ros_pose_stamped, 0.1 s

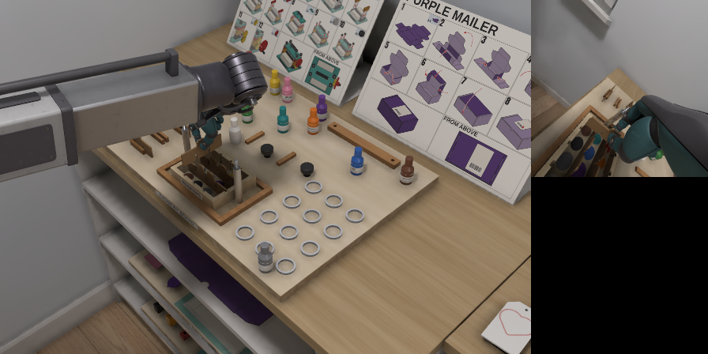R 650 204 107, 1 5 -100, -30 95 5, 0, tips 22 42 121, 21 57 122, 5 29 74, -9 31 82, -18 33 72. Base. Camera 372 -724 868, 30 68 -67, 91 -42 -3
pose: {position: {x: 0.6501, y: 0.2045, z: 0.1074}, orientation: {x: -0.151, y: 0.988, z: 0.025, w: 0.010}}
gripper: {position: 0.0000}
thumb: {thumb_x: 0.0218, thumb_y: 0.0419, thumb_z: 0.1207}
index: {index_x: 0.0214, index_y: 0.0565, index_z: 0.1215}
middle: {middle_x: 0.0051, middle_y: 0.0288, middle_z: 0.0742}
ring: {ring_x: -0.0088, ring_y: 0.0311, ring_z: 0.0816}
little: {little_x: -0.0182, little_y: 0.0331, little_z: 0.0722}
base: {forward: 0.0000, left: 0.0000, turn_left: 0.000}

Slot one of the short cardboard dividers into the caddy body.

pose: {position: {x: 0.6496, y: 0.2045, z: 0.1061}, orientation: {x: -0.155, y: 0.988, z: 0.023, w: 0.009}}
thumb: {thumb_x: 0.0225, thumb_y: 0.0462, thumb_z: 0.1190}
index: {index_x: 0.0211, index_y: 0.0531, index_z: 0.1209}
middle: {middle_x: 0.0051, middle_y: 0.0286, middle_z: 0.0749}
ring: {ring_x: -0.0090, ring_y: 0.0312, ring_z: 0.0813}
little: {little_x: -0.0183, little_y: 0.0331, little_z: 0.0724}
